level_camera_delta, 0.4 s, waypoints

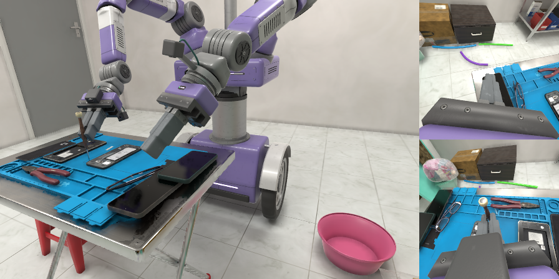R -311 191 580, -12 55 -83, -99 1 15, 7. L -99 151 373, -58 64 -50, -65 0 76, 0. Camera 272, -1 35 94, 100 4 0

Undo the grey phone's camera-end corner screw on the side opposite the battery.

R504499498500558501493 L500500500500500500501
